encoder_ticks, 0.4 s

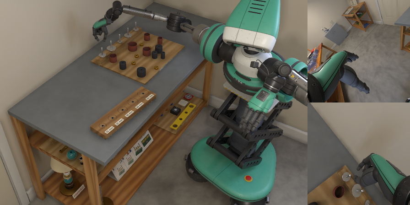R joints -41 78 79 70 63 -74 21, 377 -789 150, 0 1 -100, 57 -82 -1, 9, tips 15 30 124, 16 64 125, 6 44 74, -10 40 66, -21 39 60. L joints 129 75 -69 125 91 -98 50, 441 249 308, 0 0 -100, -100 0 0, 96, tips 15 12 123, 21 -106 124, 4 -106 125, -13 -107 122, -28 -104 102. Torso joints 133. Base. Camera 1440 750 1337, -52 -54 -67, -73 69 1
1583,2930,2952,2842,2763,1209,2286,9,15,30,124,16,64,125,6,44,74,-10,40,66,-21,39,60,3514,2896,1266,3475,3087,930,2620,96,15,12,123,21,-106,124,4,-106,125,-13,-107,122,-28,-104,102,133,0,0,2048

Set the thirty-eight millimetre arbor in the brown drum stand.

1549,2916,2953,2853,2777,1238,2297,10,15,29,125,15,65,125,6,44,75,-10,40,67,-21,39,60,3515,2895,1266,3474,3087,929,2620,96,15,12,123,21,-106,124,4,-106,125,-13,-107,122,-28,-104,102,133,0,0,2048
